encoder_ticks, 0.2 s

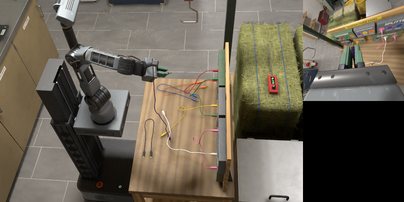R joints 26 -14 93 -135 -60 -36, 469 -71 566, 82 28 -51, 17 -95 -26, 11. Torso joints 524. Base. Camera 699 -1162 1812, -17 59 -79, 98 14 -10
2343,1892,3102,510,1367,1644,11,524,0,0,2048

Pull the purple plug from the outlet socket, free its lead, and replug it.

2352,1911,3037,506,1327,1664,0,524,0,0,2048
